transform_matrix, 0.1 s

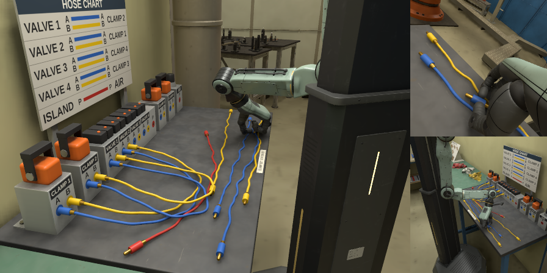R 332 64 -2, 17 -2 -98, -10 -99 1, 0, tips 23 45 126, 26 73 127, 8 53 82, -14 49 74. Base. Camera -693 541 462, 89 -25 -39, -27 -96 0
matrix: 0.980 -0.104 0.172 0.332 -0.101 -0.995 -0.024 0.064 0.174 0.006 -0.985 -0.002; gripper: 0.000; thumb: 0.023 0.045 0.126; index: 0.026 0.073 0.127; middle: 0.008 0.053 0.082; ring: -0.014 0.049 0.074
base: 0.000 0.000 0.000

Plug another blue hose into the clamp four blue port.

matrix: 0.981 -0.098 0.170 0.332 -0.096 -0.995 -0.019 0.064 0.171 0.003 -0.985 -0.007; thumb: 0.025 0.062 0.117; index: 0.027 0.056 0.119; middle: 0.008 0.053 0.078; ring: -0.014 0.050 0.071
